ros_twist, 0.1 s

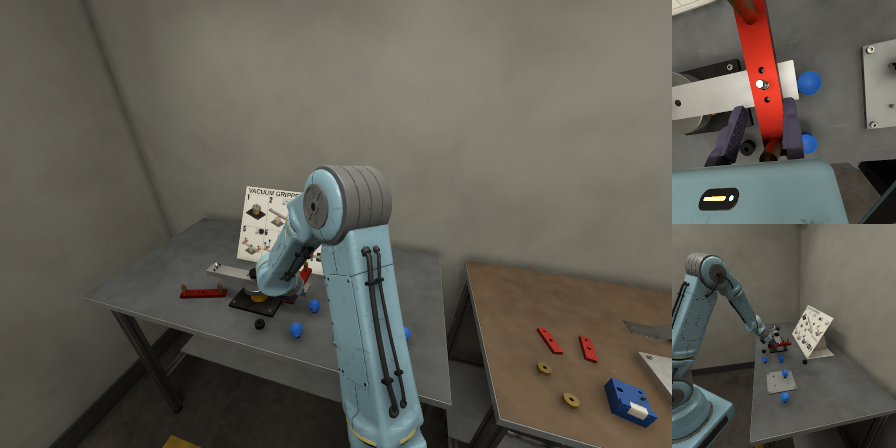R 530 -140 108, 34 -47 -81, -81 -58 0, 42. Base. Camera 11 129 664, 68 -54 -50, -62 -79 0

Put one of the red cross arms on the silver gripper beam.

twist: {linear: {x: -0.009, y: -0.008, z: 0.022}, angular: {x: 0.00, y: 0.00, z: 0.00}}
gripper: {position: 0.042}
cmd_vel: {linear: {x: 0.000, y: 0.000}, angular: {z: 0.00}}
